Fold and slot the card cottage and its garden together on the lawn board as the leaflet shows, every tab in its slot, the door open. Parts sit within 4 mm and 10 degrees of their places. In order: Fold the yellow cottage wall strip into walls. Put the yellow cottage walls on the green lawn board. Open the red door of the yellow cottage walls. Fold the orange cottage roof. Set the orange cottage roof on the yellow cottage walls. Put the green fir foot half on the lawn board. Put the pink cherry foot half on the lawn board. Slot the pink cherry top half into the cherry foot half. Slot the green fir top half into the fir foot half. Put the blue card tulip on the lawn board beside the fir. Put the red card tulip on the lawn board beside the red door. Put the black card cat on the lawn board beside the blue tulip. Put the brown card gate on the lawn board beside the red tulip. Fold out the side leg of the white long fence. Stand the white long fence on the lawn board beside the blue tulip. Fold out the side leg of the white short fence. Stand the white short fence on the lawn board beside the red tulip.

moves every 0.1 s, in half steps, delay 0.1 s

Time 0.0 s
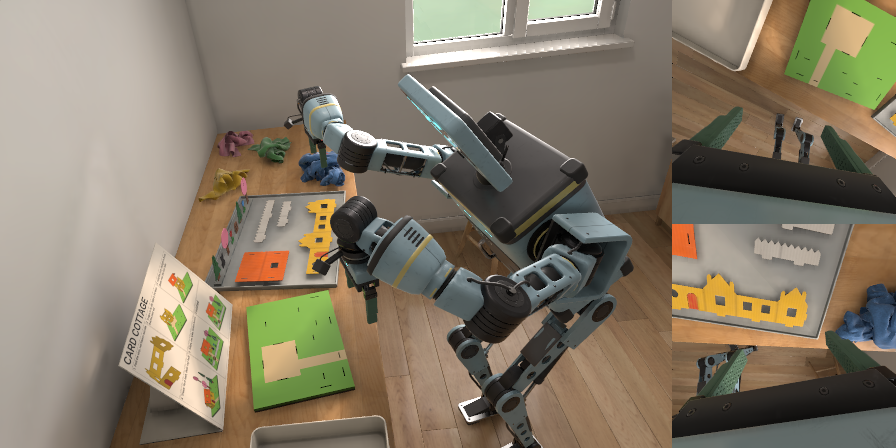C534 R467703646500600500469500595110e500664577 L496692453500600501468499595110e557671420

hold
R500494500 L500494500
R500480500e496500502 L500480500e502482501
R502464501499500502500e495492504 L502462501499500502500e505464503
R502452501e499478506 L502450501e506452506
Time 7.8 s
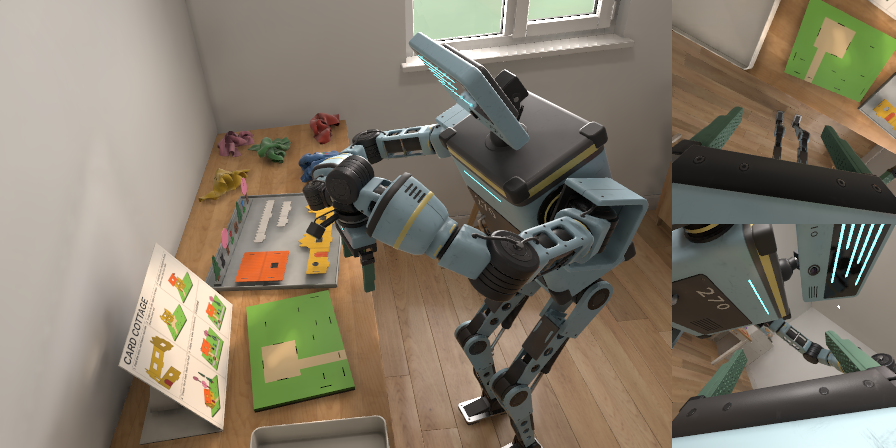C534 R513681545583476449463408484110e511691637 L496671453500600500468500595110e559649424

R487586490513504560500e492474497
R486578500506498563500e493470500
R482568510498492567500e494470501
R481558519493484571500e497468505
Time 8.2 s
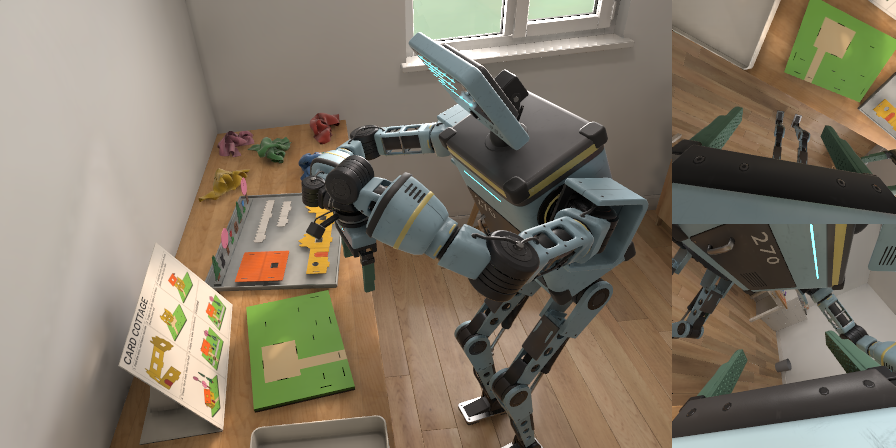C534 R511700543582518445505403476110e509686636 L496671453500600501468500595110e559649424

R481546526488474573500e497468505
R479536530486466569500e496466502
R481524531486462564500e500470504
R482514529486460557500e501472506
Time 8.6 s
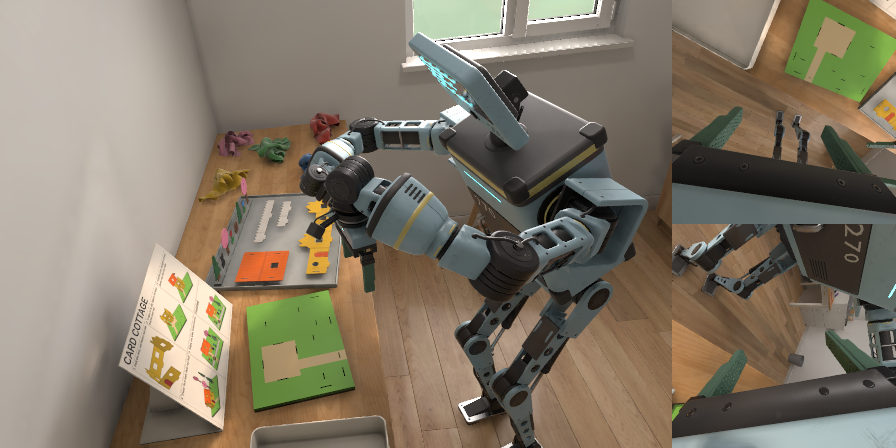C534 R507710548571556456558419490110e508679637 L496671453500600501468500595110e559649424

R484510530487458551500e501474506
R482504529489456545500e501476506
R483500527491456541500e501478506
R483498527492458540500e503478507
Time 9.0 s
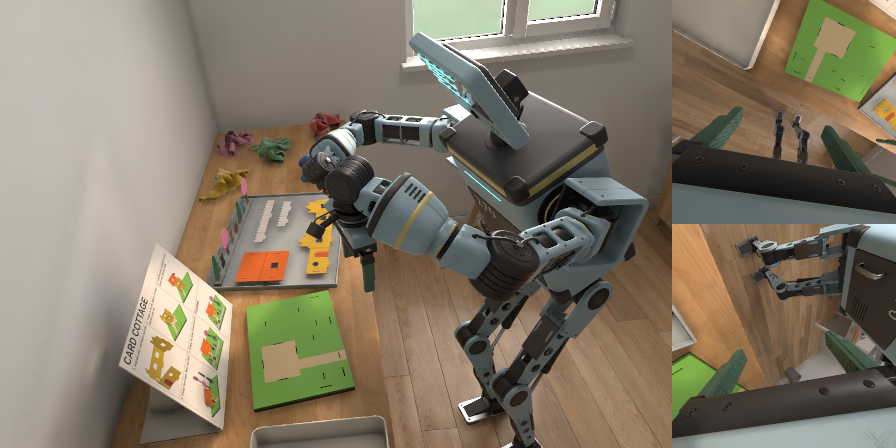C534 R503713554555577469583448520110e509674638 L496671453500600501468500595110e559649424

R481496526494460536500e505480508
R482492524496460533500e502480501
R484492523498462529500e502482501
R482494522499464528500e505484508
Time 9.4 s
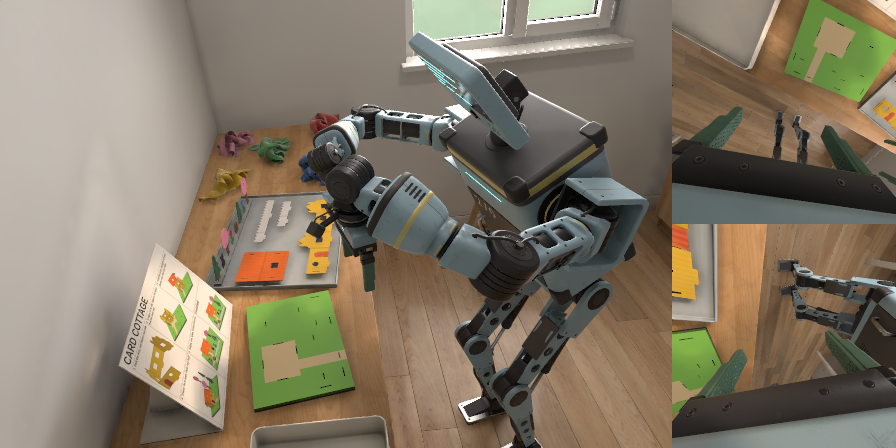C534 R498712561538591481582476552110e510668640 L496671453500600501468500595110e559649424

R483492520500464526500e505484508
R484490518501466524500e505486508
R485488517501470522500e504488505
R483490516502472520500e504488505
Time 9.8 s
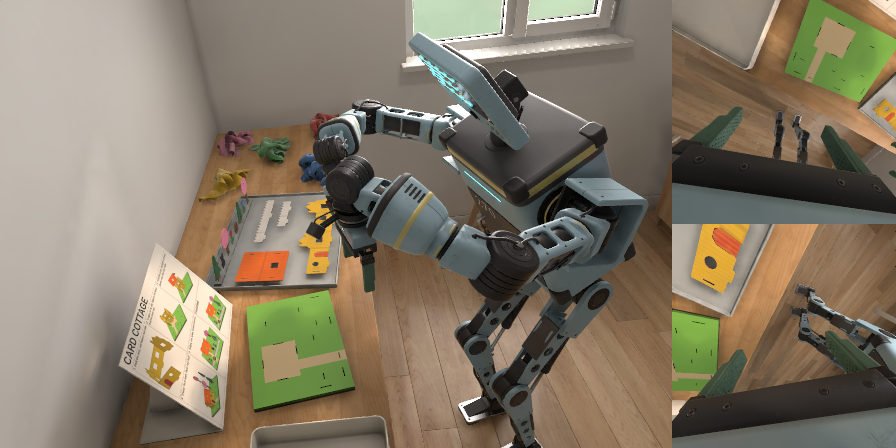C534 R495710565523597489569491572110e511665641 L496671453500600501468500595110e559649424

R484490514503474518500e504488505
R487490513504476517500e504488505
R490490513505478515500
R490490513504480512500
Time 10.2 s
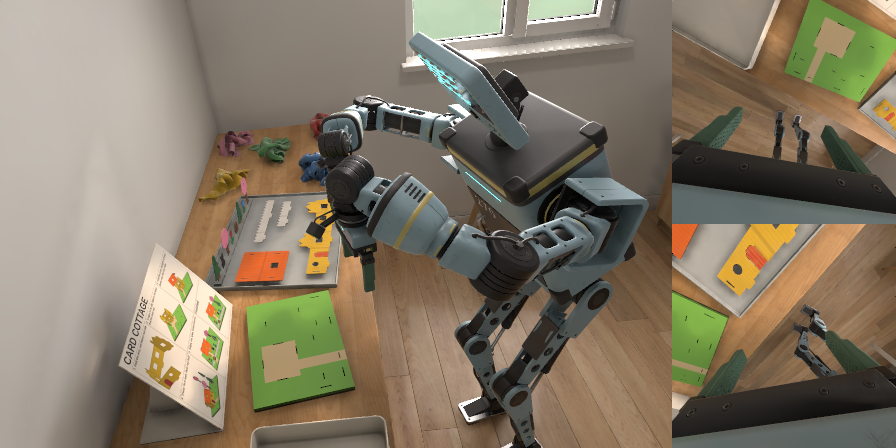C534 R492708568513599494556498583110e511663642 L496671453500600501468500595110e559649424

R489490510503482511500
R490492508503484511500
R493494507504488509500
R494494506503490507500
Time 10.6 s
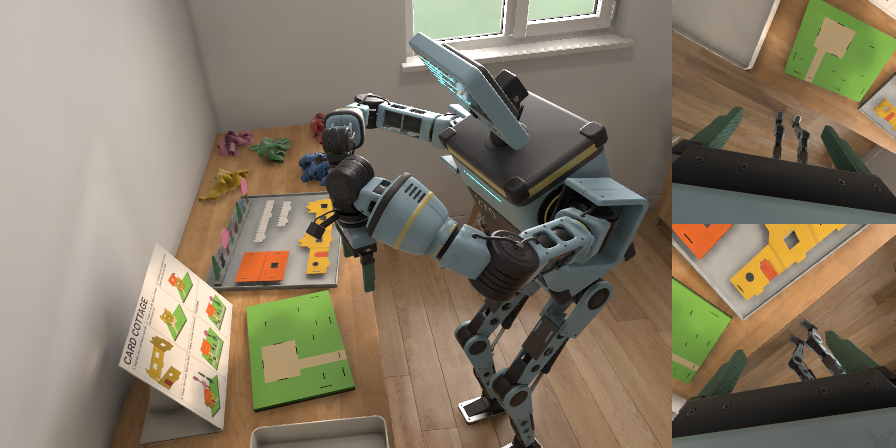C534 R490706570504600498543500590110e512662643 L496671453500600501468500595110e559649424

R496496502502492504500
R496498502501494503500
R497498501501496503500
hold
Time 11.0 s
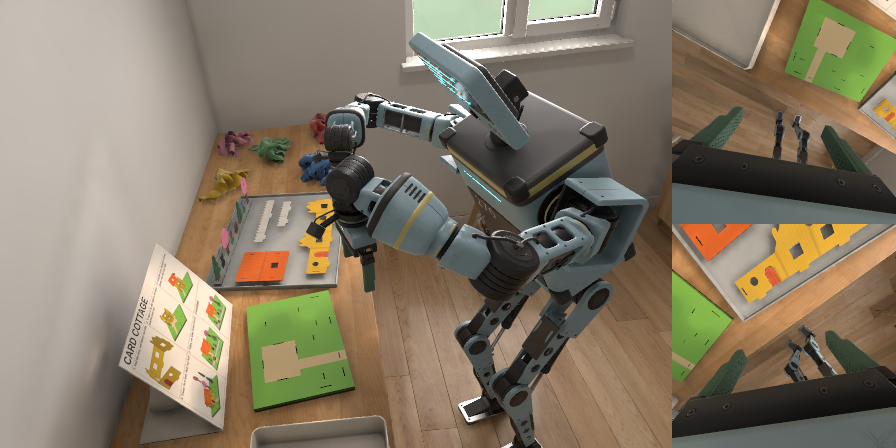C534 R489705571501600500538500593110e512662643 L496671453500600501468500595110e559649424

R500500500
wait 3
B501498497
B504494489
B507488478
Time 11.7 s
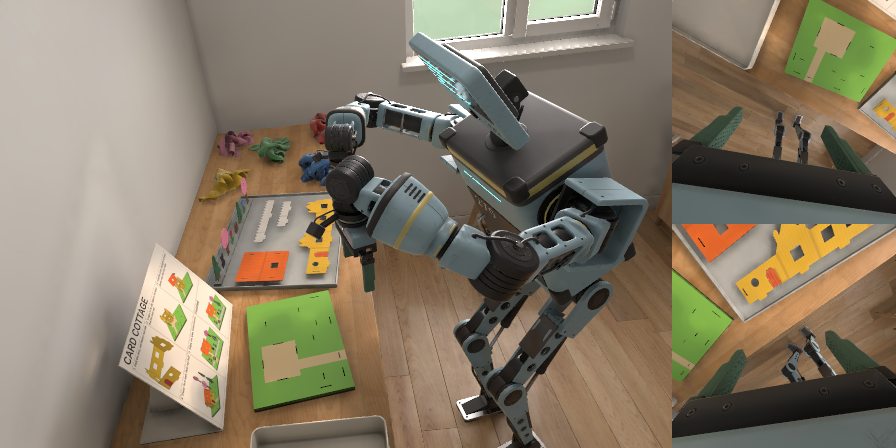C534 R489704572500600500538500593110e512662645 L495671454500600501469499595110e556649425

B510482467
B513477458
B516473451
B517469445
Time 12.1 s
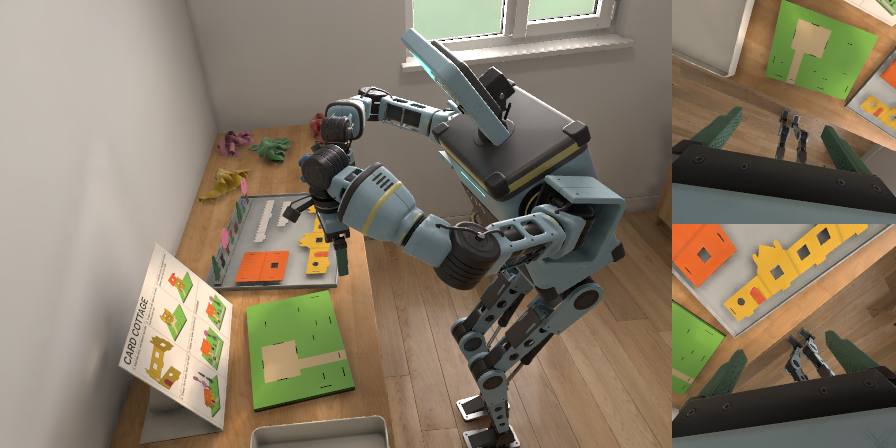C534 R485705592500600500547500588110e518662664 L479671474500600501479499598110e535649441

B518466439
B519464435
B520463434
B520463434
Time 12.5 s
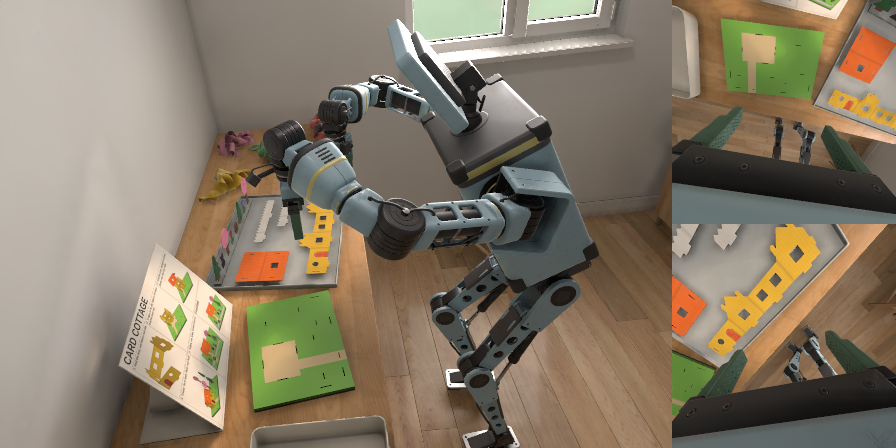C534 R485705623500600500561500579110e527662686 L459671508500600501496499600110e512649463

B520464435
B519466438
B517469444
B515473450
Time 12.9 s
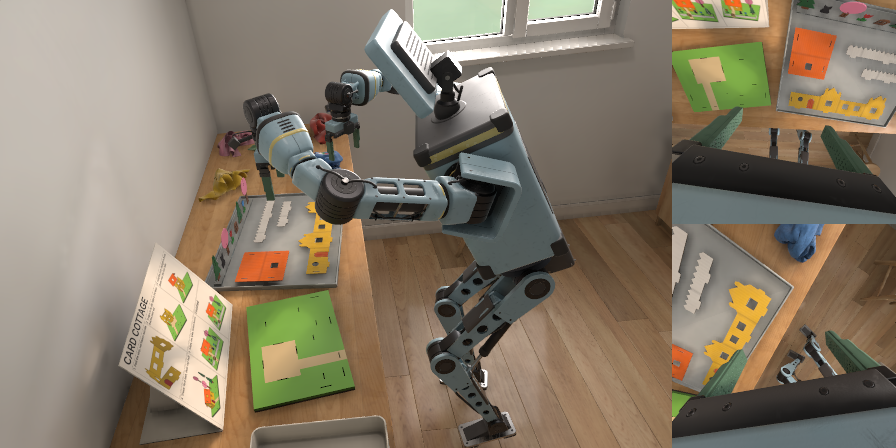C534 R492705664500600500577500564110e549662719 L441671558501600500518500598110e481649505

B513477458
B510482466
B507487476
B504492486
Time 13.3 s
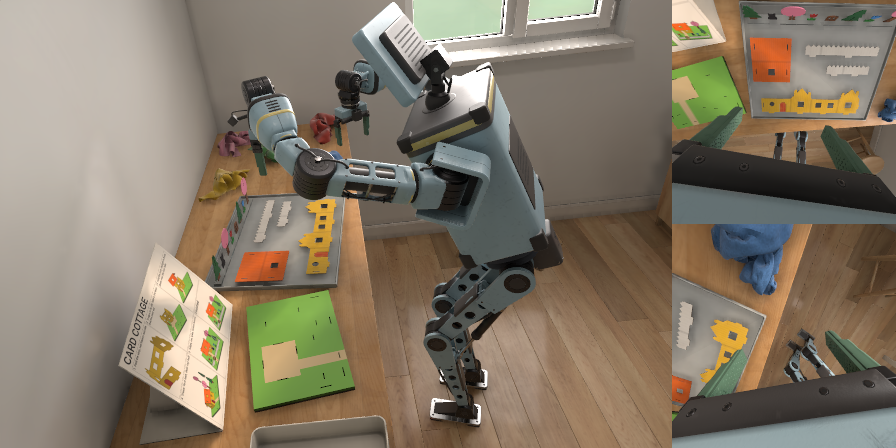C534 R499705684500600500584500555110e560662729 L437671584501600500528500596110e472649523

hold
hold
hold
hold
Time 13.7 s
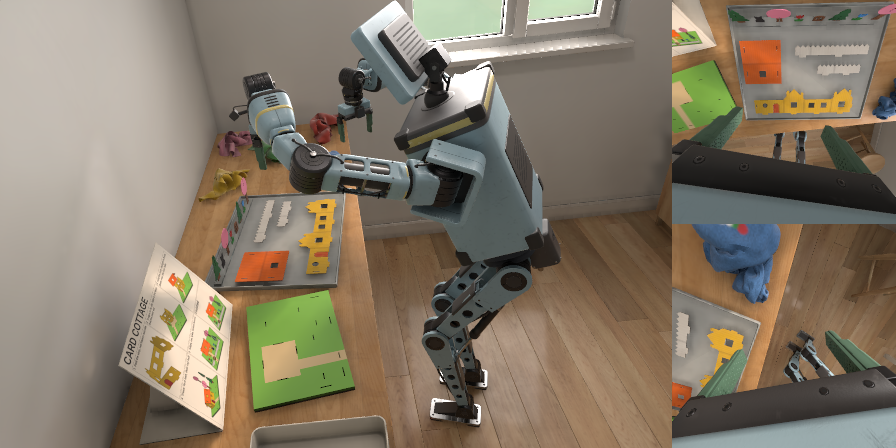C534 R501705688500600500585500553110e563662732 L437671589500600500531500595110e471649528

hold
hold
hold
hold
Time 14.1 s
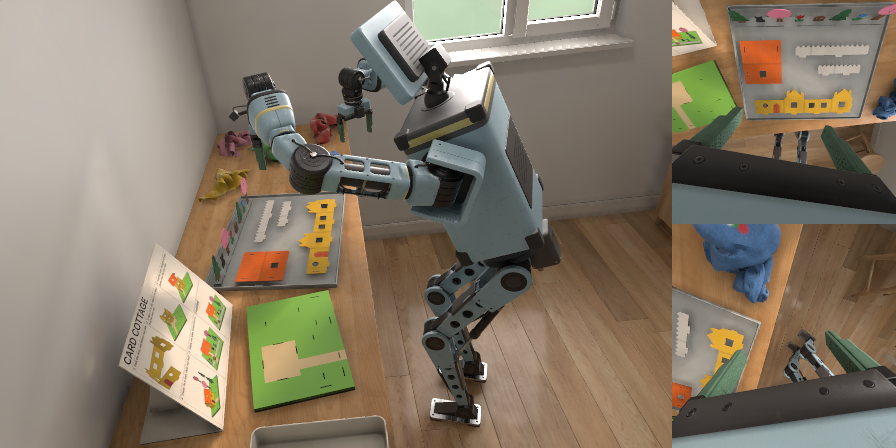C534 R501705688500600500585500553110e563662732 L437671589500600500531500595110e471649528

R503500499500500500460 L510524511500482500469e503496492
R504500498500500500460 L521552523500462500500e502498485
R504498498500500500460 L531574529500446500500e503496483
R501498498500500500460 L536586534502436501500e501496491
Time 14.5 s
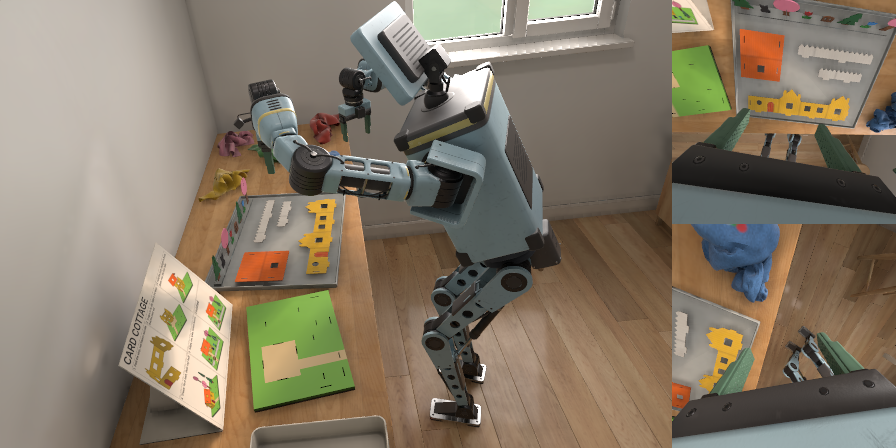C534 R502704688500600500585500553081e563662732 L440678592500600500512500599084e471649527

R501504498501500498460 L537600535501430498500e496516500
R497498501500500500470 L537594539501430498500e491526511
L540600539500430500500
L540594539502430501500
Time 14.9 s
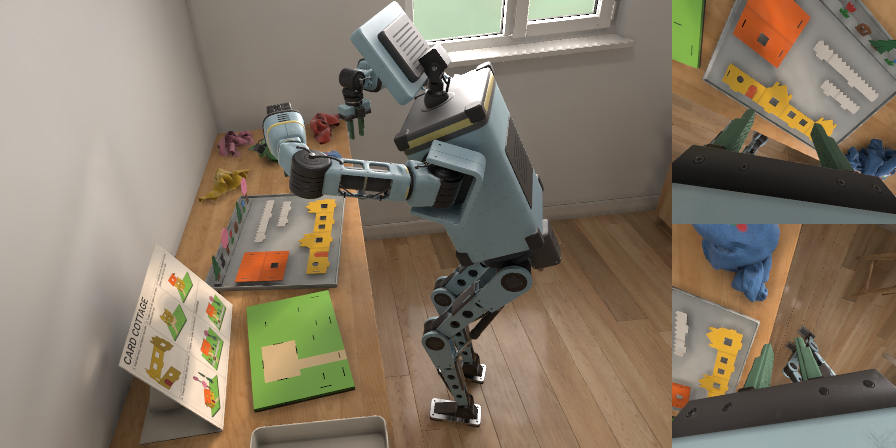C534 R502704688500600500585500553030e563662732 L448699601500600500461500592079e470651527

L540598539500428500500
L540596539500428500500e492548528
L540596539502430501500
L538594538502430501500
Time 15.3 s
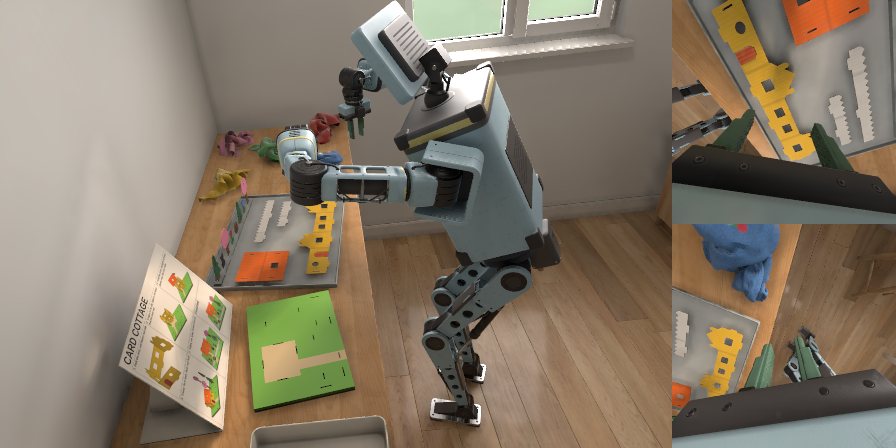C534 R502704688500600500585500553030e563661732 L457720609500600500419500559079e468660532

L536588537501434498500
L530578531501442498500
L523558524500458500500
L517538515500472500500
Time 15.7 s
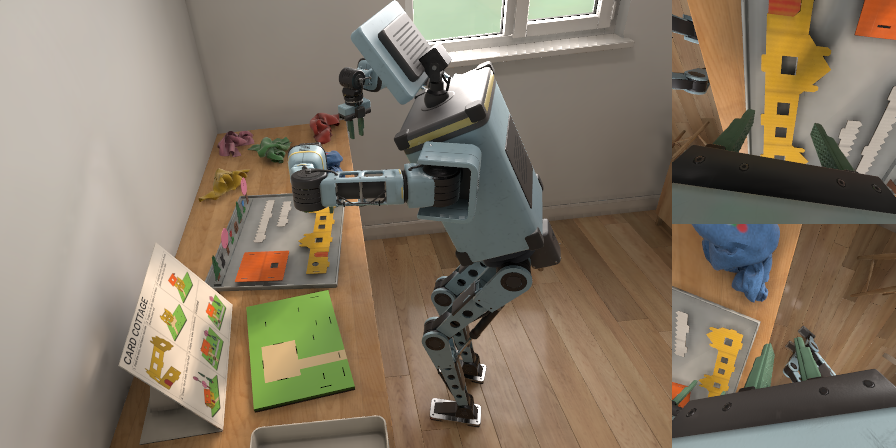C534 R502705688500600500585500553030e563661732 L464739616500600500401501516079e468670540

L507516507502486501500
hold
hold
L500500500500500500500
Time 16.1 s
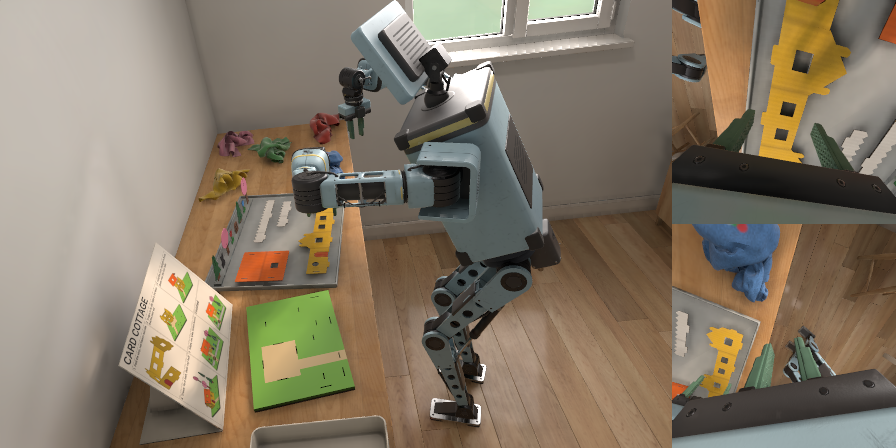C534 R502704688500600500585500553030e563661732 L465742618500600500400500507079e468673542

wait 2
L497524493
L495548490
L495554490
L497544493
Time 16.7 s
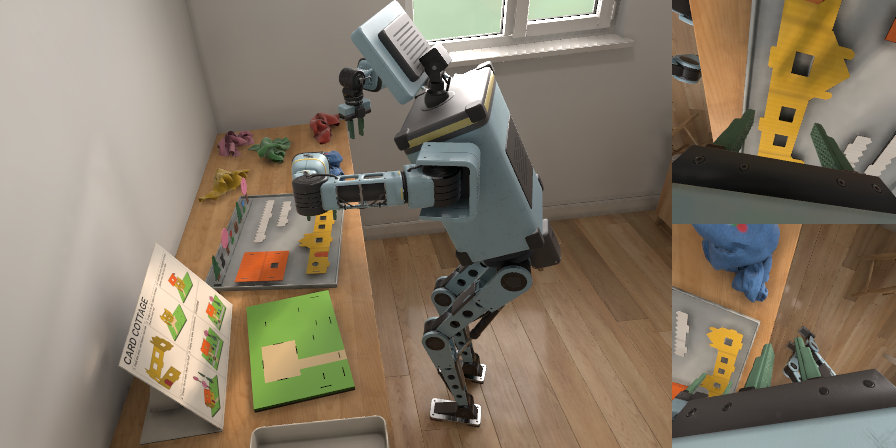C534 R502705688500600500585500553030e563661732 L465749616500600500400500507079e468677541

L500538496
L501530498503500499500
L500518500
hold
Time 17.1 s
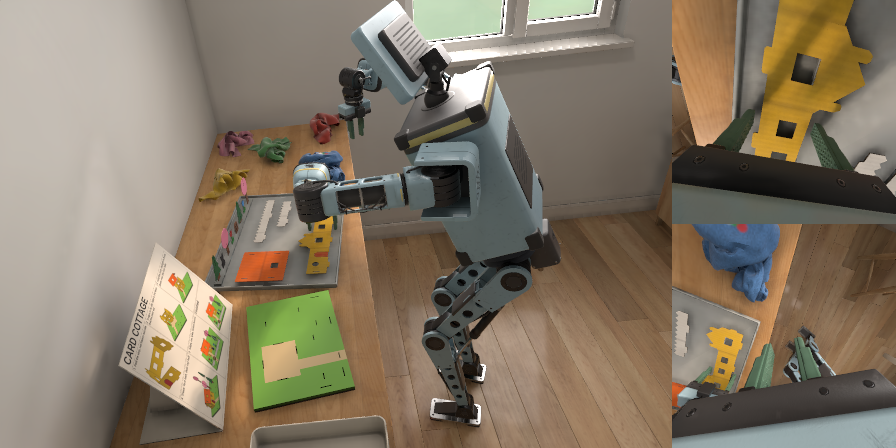C534 R502704688500600500585500553030e563661732 L465756616500600501400500507079e468680541

hold
hold
L500500500500500500460
L500500500500500500460
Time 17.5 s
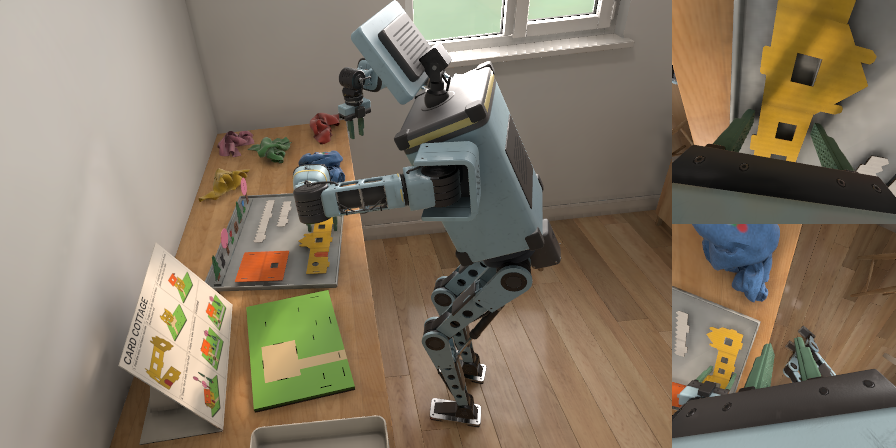C534 R502704688500600500585500553030e563661732 L465756616500600501400500507079e468681541

L500500500500500500460
L500500500500500500490
L500500500500500500490
L500500500500500500490
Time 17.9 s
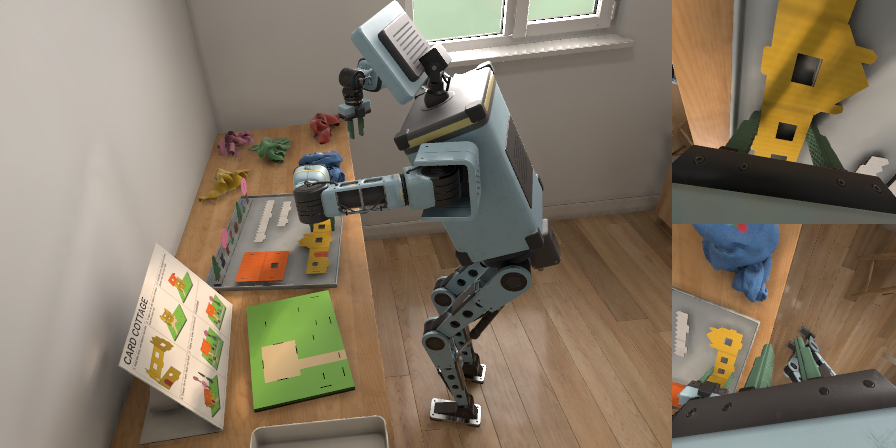C534 R502704688500600500585500553030e563661732 L465756616500600501400500507062e468681541

hold
hold
hold
hold
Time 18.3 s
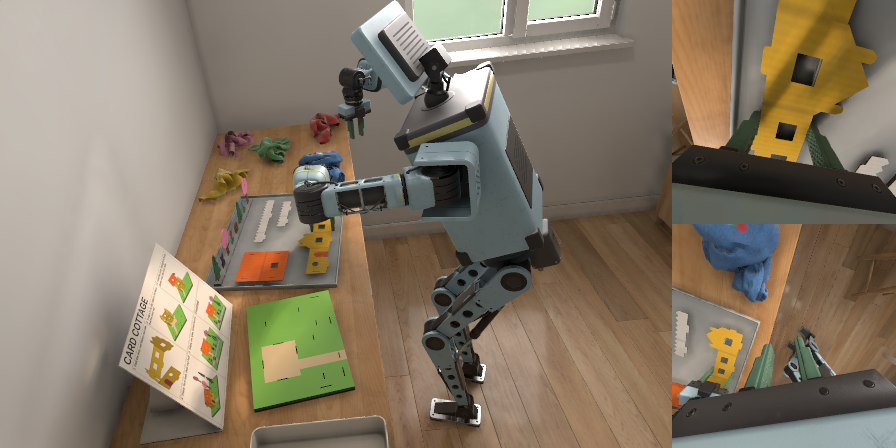C534 R502704688500600500585500553030e563661732 L465756616500600501400500507062e468681541

L500474500
L500446500
L500434500e496458495
L502436501500502500500
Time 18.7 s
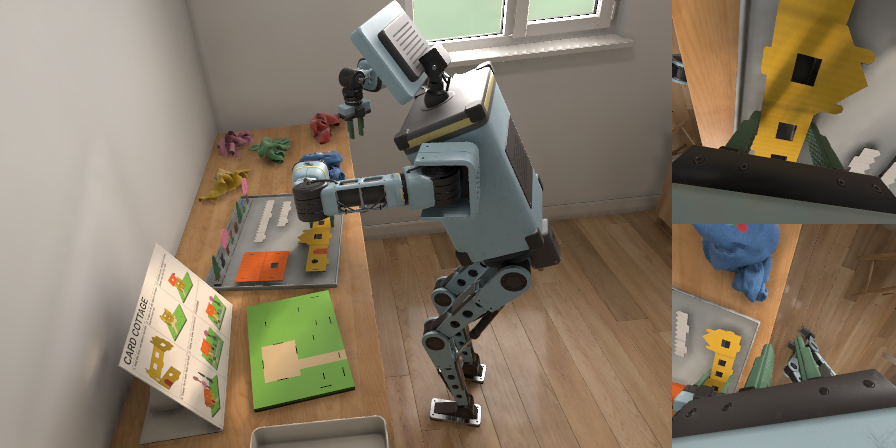C534 R502704688500600500585500553030e563661732 L465749616500600501400500507062e468675540

L500442504502506504500
L499450506507512507500
L499460513513522513500
L497466520519530519500
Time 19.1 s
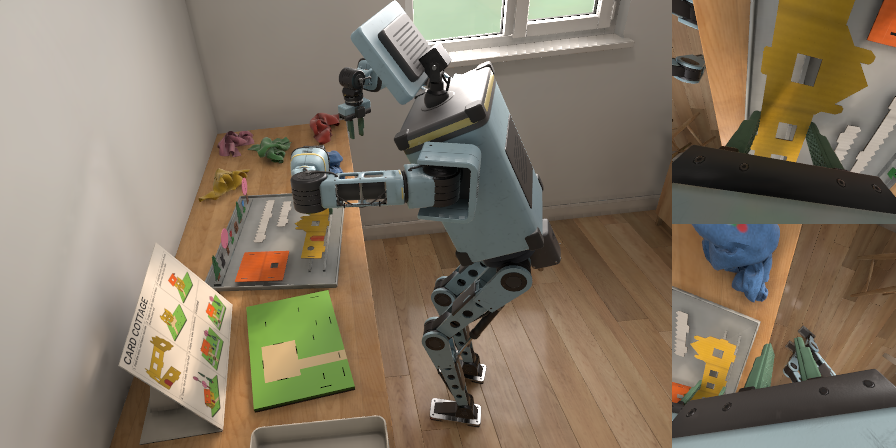C534 R502704688500600500585500553030e563661732 L464737617496600505401496514062e467669537

L498470522524538522500
L501474524526542523500
L500474526526542523500
L500472526527542524500
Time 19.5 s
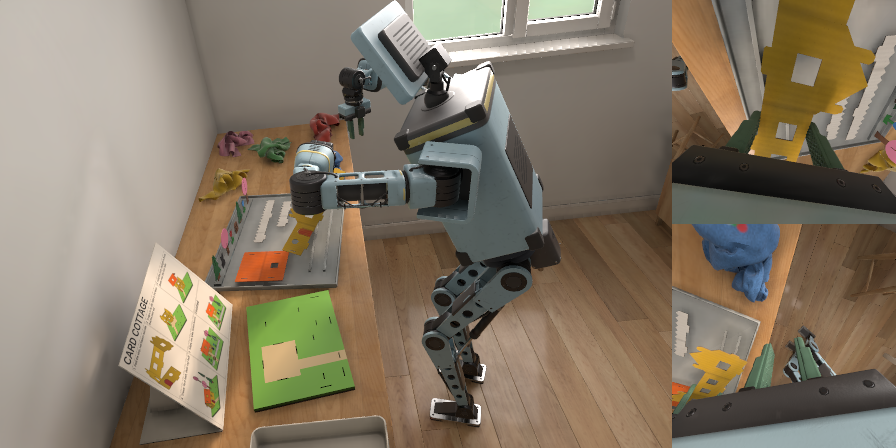C534 R502704688500600500585500553030e563661732 L464731621485596523409477536062e467668533

L502472527527542524500
L503474525526542523500e502502466
L503474525526542523500e503502464
R501500498498498499500 L505472526527542524500
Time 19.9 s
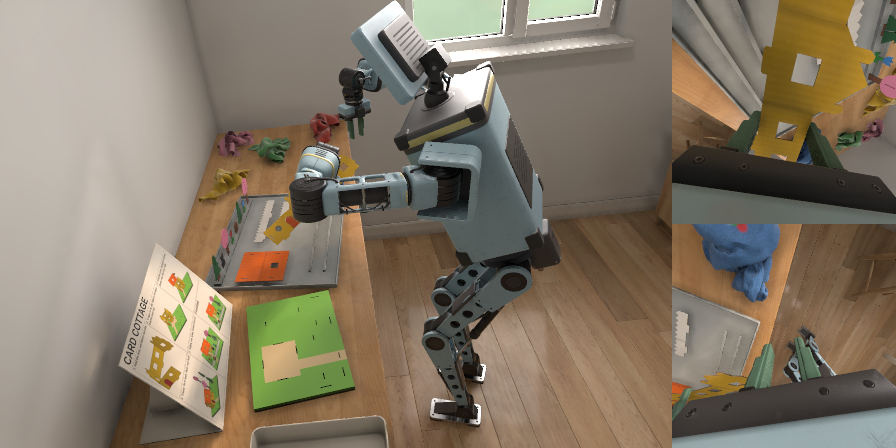C534 R502705688500600500585500553030e563662732 L465725627479586547431453555062e468669525

R497498486491486499500 L506470525527542524500
R492498471480470497500 L506472525526542523500
R489494458472454496500 L506470525527542524500
R488494450467446496500 L507472523527542524500
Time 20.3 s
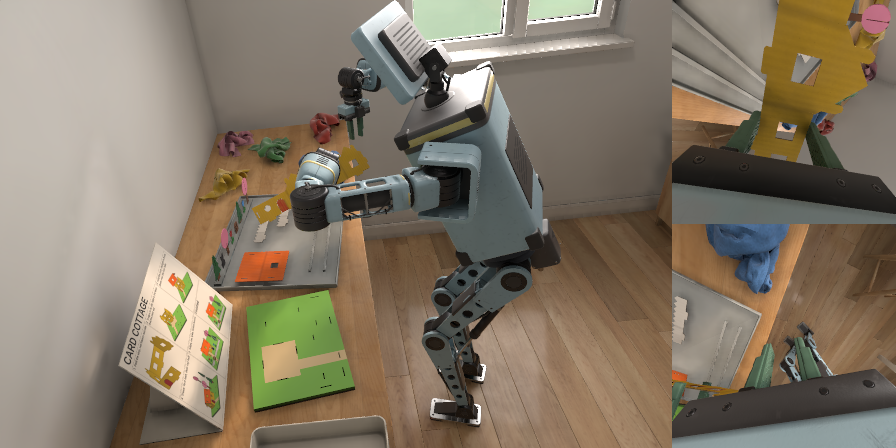C534 R501704685502600493578503562030e562662732 L466719633484571569461431561062e469671519

R489492446463442496500 L508474521524540522500
R490490444463440496500 L507476519521536520500e501484491
R489490446463440496500 L506480513517526515500e500482496
R489492449463442496500 L502488508513516510500
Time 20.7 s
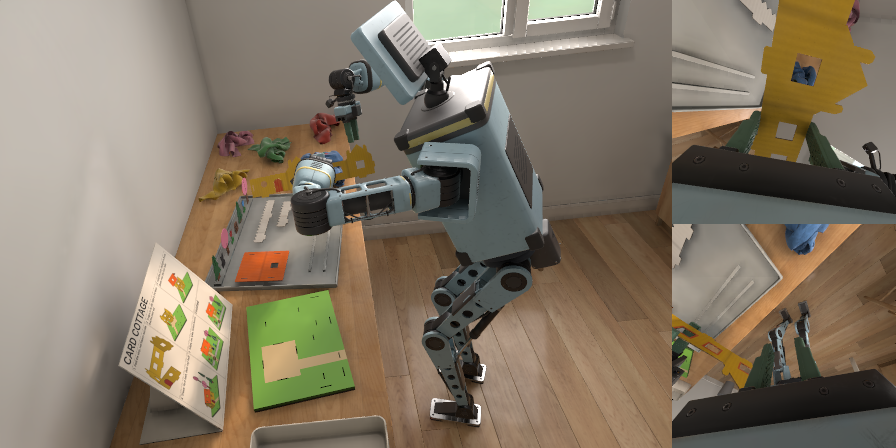C534 R499702673513594469546522586030e555666729 L467713637496555584492416554062e469670515

R492492453465446495500e455514474 L500494504506508506500
R495492459470452495500
R496492472478464498500
R497498482487476499500
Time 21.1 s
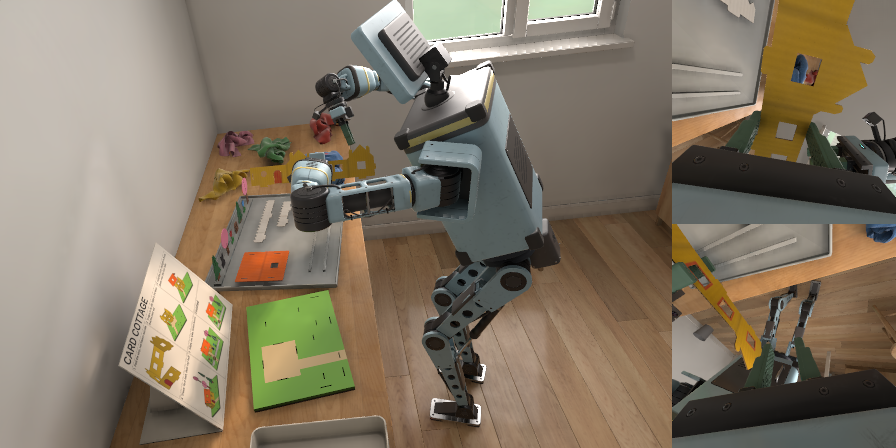C534 R497700663532584455510544589030e545669724 L467711639500550587501413550062e470669515

R499498490493488500500
hold
hold
hold
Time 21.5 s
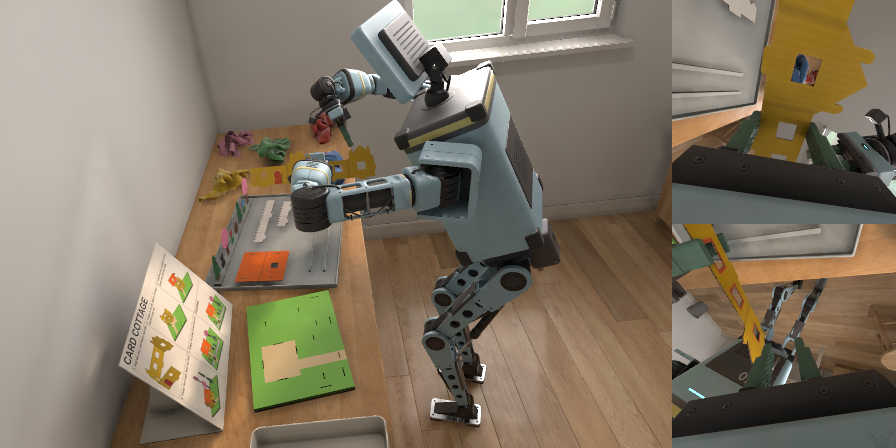C534 R496700660537580453500550586030e542671722 L468711639500550587500413550062e470669515

hold
R495482478
R491466454
R493466444
R499478445
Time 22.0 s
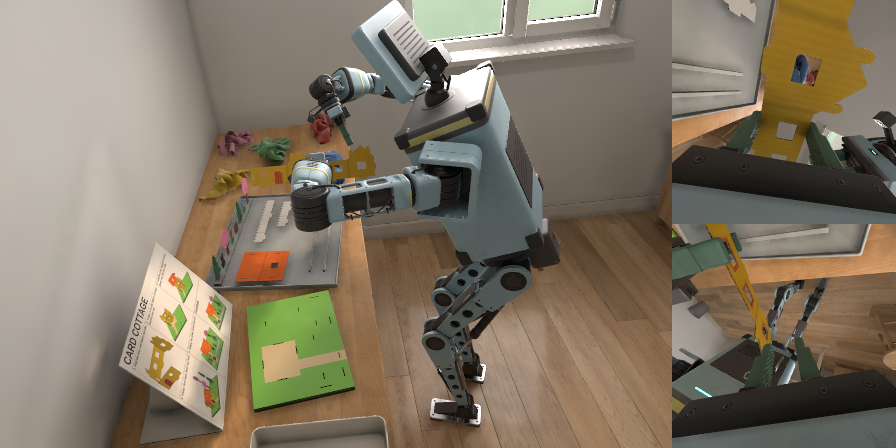C534 R495696656537580453500550586030e539670719 L468711639500550587500413550062e470669515

R509502456
R516526467e495506497
R520542472
R520544475
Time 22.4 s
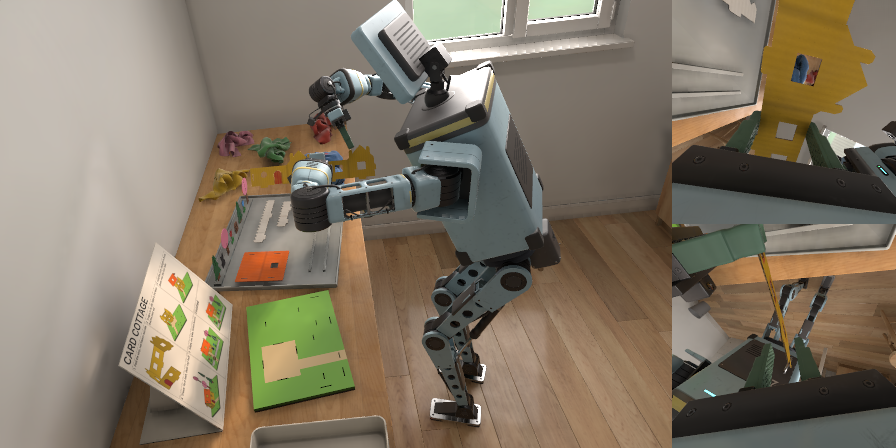C534 R497696646537580454500550587030e535669717 L468711639500550587500413550062e470669515

R518538478
R515532483
R508518491
hold
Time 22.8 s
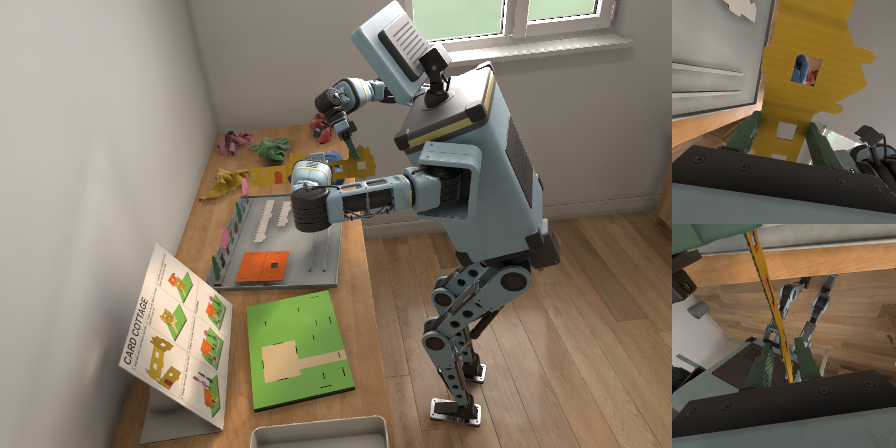C534 R501704641537580453500550587030e536674717 L468711639500550587500413550062e470669515

hold
R500500500500500500470
hold
hold
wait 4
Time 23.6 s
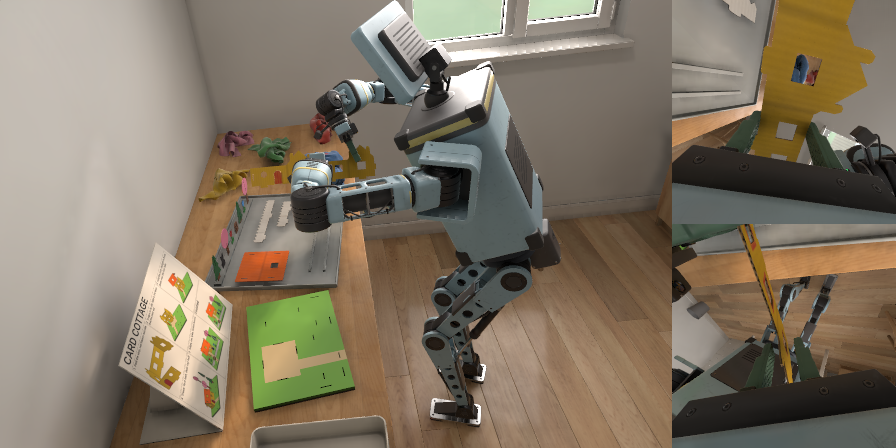C534 R501705640537580453500550587021e536674717 L468711639500550587500413550062e470669515

hold
hold
hold
L500500500500500500518
hold
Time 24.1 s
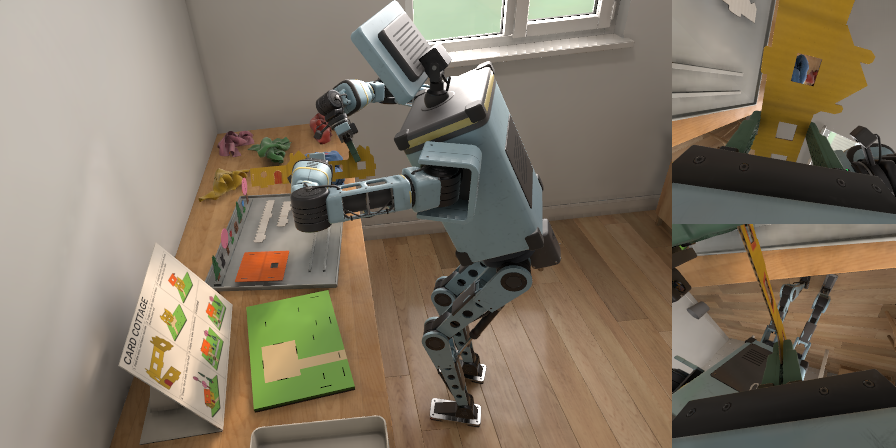C534 R501705640537580453500550587001e536674717 L468711639500550587500413550062e470669515

hold
hold
L500494488
R500500500502500501500 L498482468
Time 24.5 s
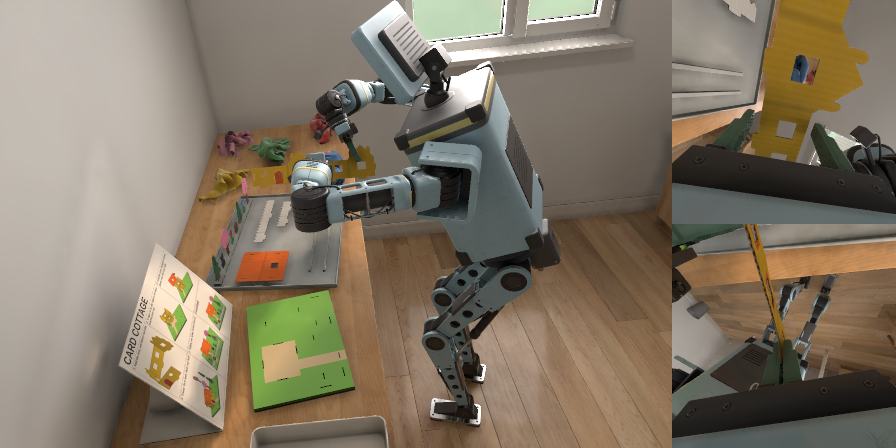C534 R501705640537580453500550587001e536674717 L468711638500550587500413550080e470669514

R501500498506496501500 L485472453490496505500
R502500497513492501500 L460468447472492511500
R505500496521492501500 L441472451460486515460
R505500496524490503500 L429478458450482516460e504422524
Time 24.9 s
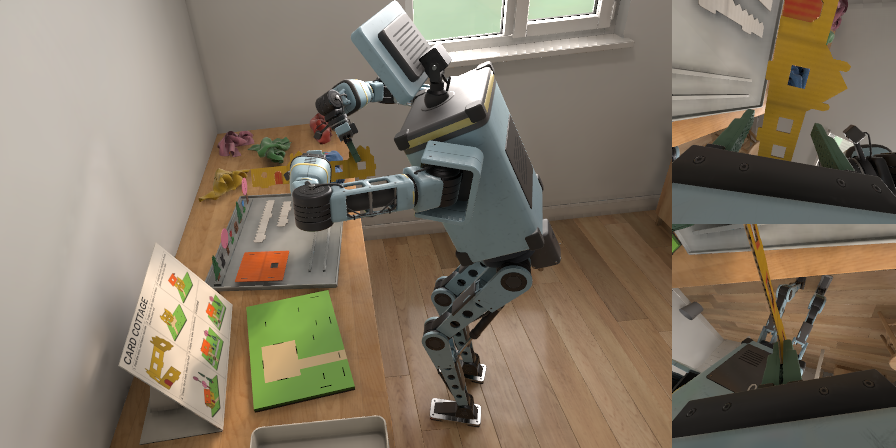C534 R501705640538583459497546589001e534673716 L463706630495558581502419558080e472662509

R505500496526488504500 L424482463446480516460e505420545
R505502496528488504500 L423480461444478515469
R506502494527488502500 L423482457443476512500
R506500494527488502500 L425482454444474510500
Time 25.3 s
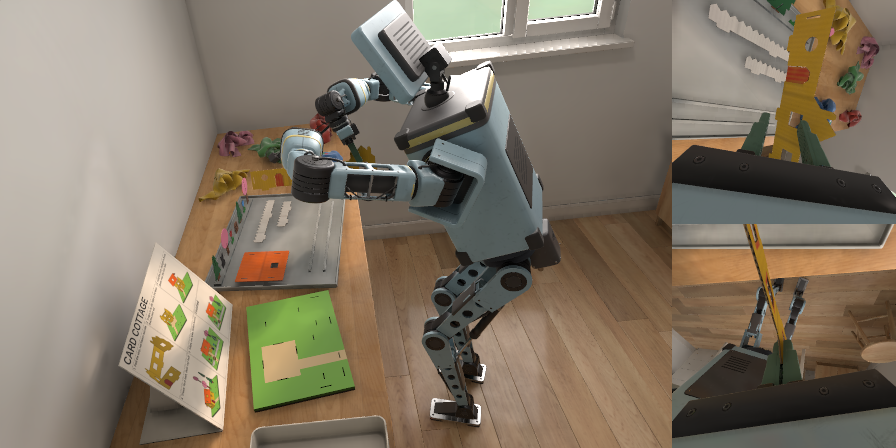C534 R502705639539590479489527596001e528667710 L448701621478583552499447585032e473646517

R506502494527488502500e476462466 L429482447445474508500
R505502496526488504500e481450467 L434482443447476505500
R505500496521490504500e486452470 L446484447456480503500
R505500496515492502500 L461488460467484501500
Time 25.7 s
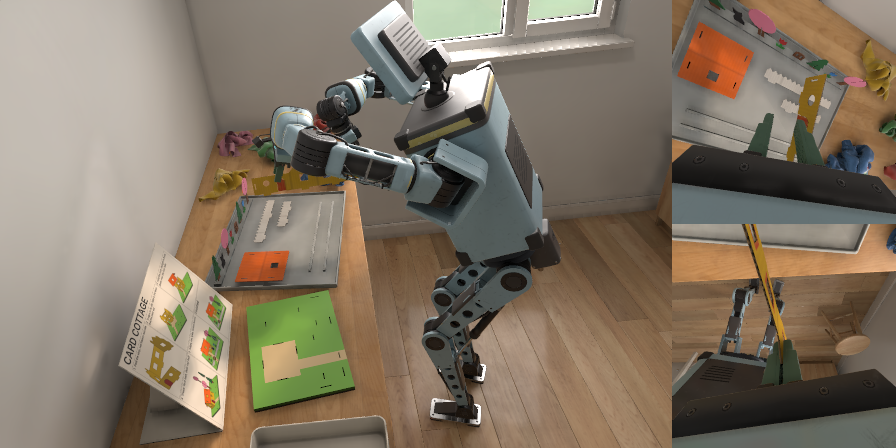C534 R504706638538593500480508598001e523659702 L432697609467594510484484597030e474637531

R502500497509496501500e495476485 L478494475478490501500
L492496490
hold
hold
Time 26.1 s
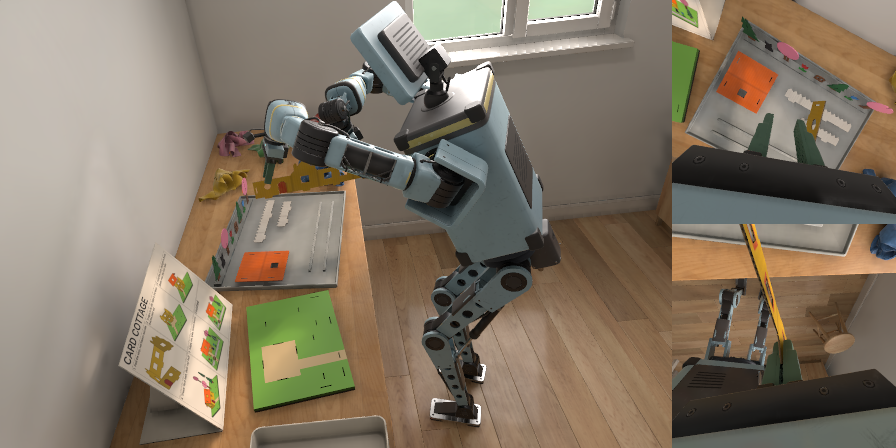C534 R504706637536593509476500597001e522654699 L427695603467594492477500597030e475636537

hold
hold
L503504525
L506508551500502500500
R501500503 L507514568
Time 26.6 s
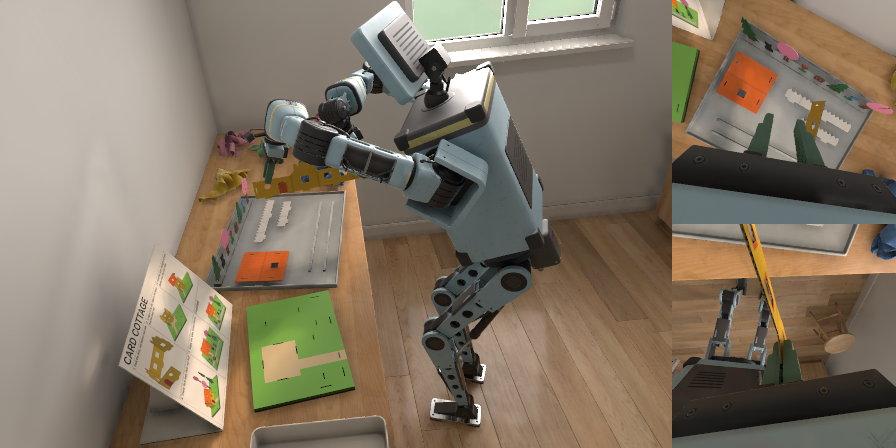C534 R504706637537593509476500597001e522654699 L427695605467594492477500597030e475636539

L507518568502502501500
L500524549
L494530525502502501500e500512526
L488538509
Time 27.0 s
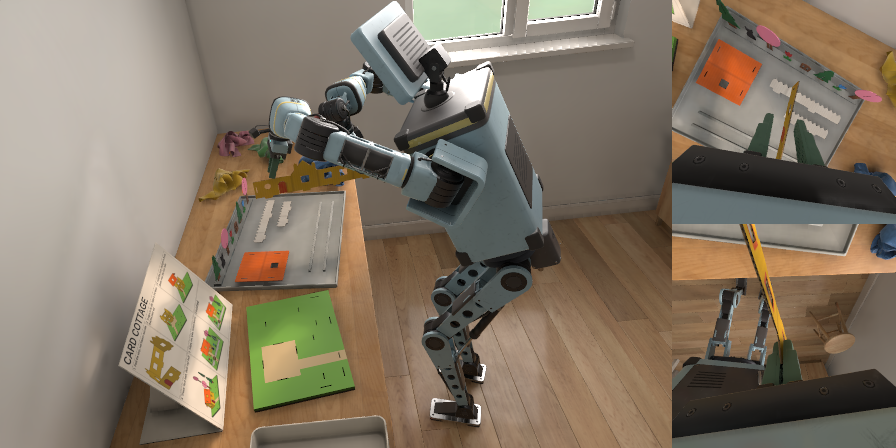C534 R504706637537593509476500597001e522654699 L428699618467594493478500598030e475640551

L486542500
L487540499
L489530498
L494516499
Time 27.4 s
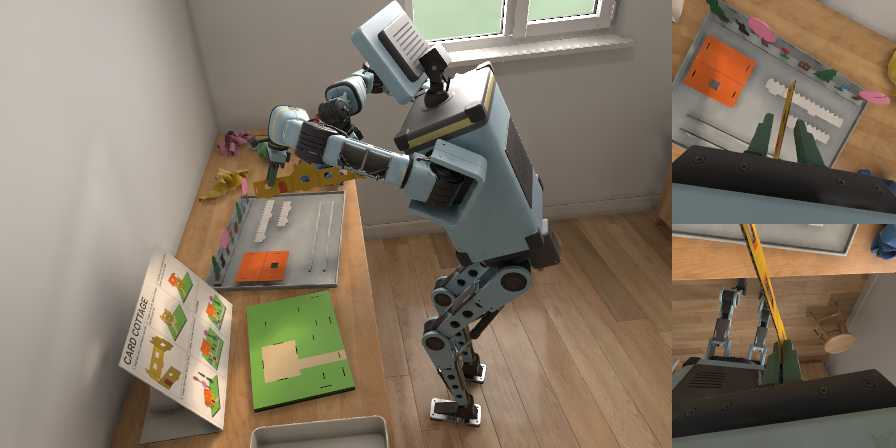C534 R504706637537593509476500597001e522654699 L425709619466594493479499598030e474644553

hold
hold
L500500500500500500470
hold
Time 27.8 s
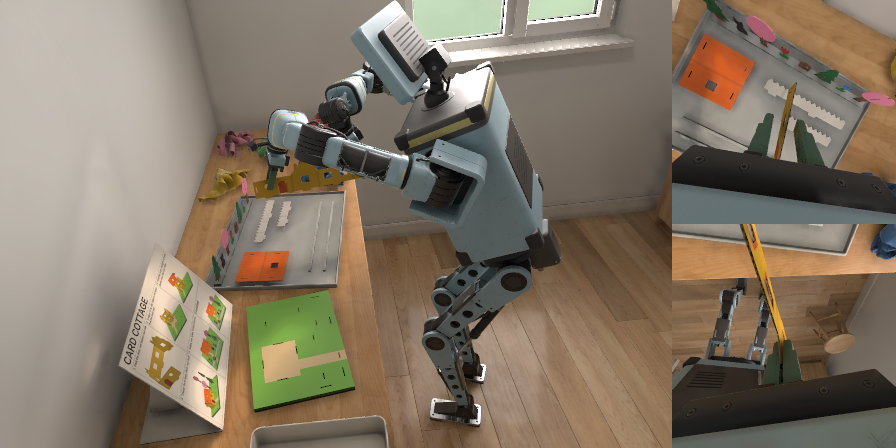C534 R504706637537593509476500597001e522654699 L425710619466594494479499598029e474645553

hold
hold
hold
hold
R499500497500502500500 L502500489500492500500
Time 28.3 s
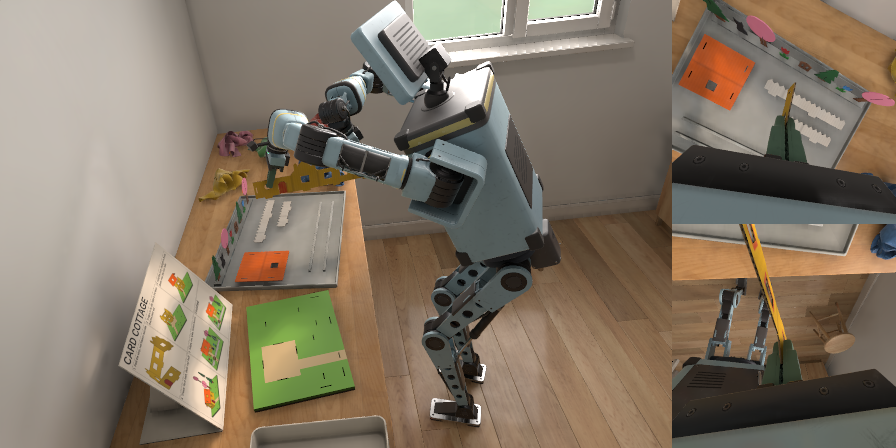C534 R504706637537593509476500597001e522654699 L425710619466594494479499598002e474645553

R499500497500504500500 L505500480500484500500
R499500497500508500500 L508500472500476500500
R501500498500510500500 L510500469500472500500
R501500498500510500500 L514500466500470500500
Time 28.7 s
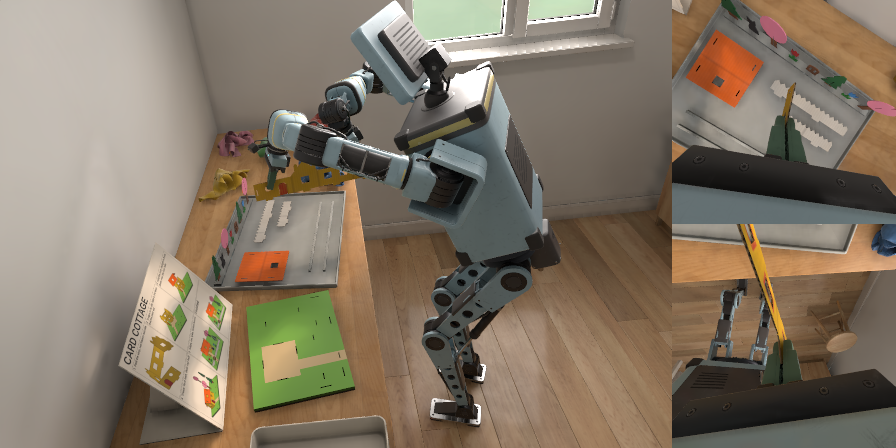C534 R504706637537593508480500598001e522654699 L426710615467594490468499595002e474644551

R499500497500510500500 L516500467500468500500
R500500496500510500500 L516500467500468500500
R499500497500510500500 L517500468500470500500
R499500497500510500500 L520500468500470500500
